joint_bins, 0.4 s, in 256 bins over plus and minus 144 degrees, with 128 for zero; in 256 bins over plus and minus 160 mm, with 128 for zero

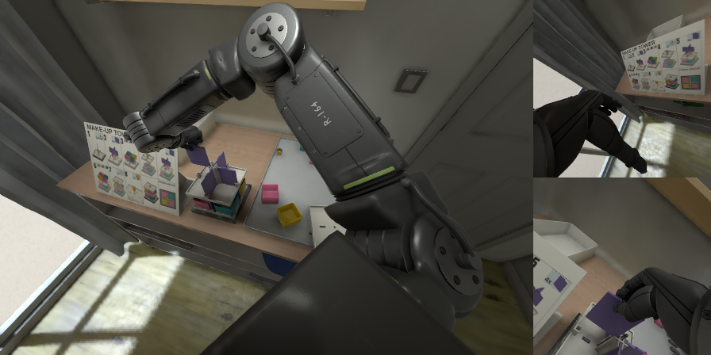R joints 118 12 -132 88 75 -80 129, 616 -132 277, 20 -10 -97, 59 -78 20, 0, tips 13 35 104, 20 45 105, 5 44 105, -9 36 47, -18 35 43. L joints -24 127 29 118 89 -50 57, 504 265 367, 0 0 -100, -100 0 0, 81, tips 13 10 103, 18 -89 104, 3 -90 105, -11 -90 102, -24 -88 86. Torso joints 818. Base. Head -38 49. Camera 116 -47 645, 52 -40 -75, -61 -79 0

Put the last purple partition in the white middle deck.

126 128 127 128 127 128 130 1 128 128 128 128 128 128 128 128 128 128 128 128 128 128 128 128 128 128 128 128 128 128 255 128 128 128 128 128 128 128 128 128 128 128 128 128 128 128 128 128 128 128 128 128
